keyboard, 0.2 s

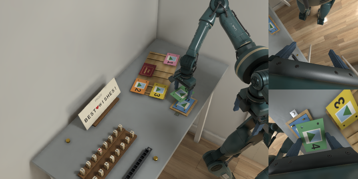R 252 1085 1028, 0 100 1, -65 -1 76, 79. L 412 835 647, 0 100 0, 32 0 -95, 110. Base. Camera 1155, 0 72 69, 100 0 0

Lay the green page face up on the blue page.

R> d6 f3 s20 q11 x5
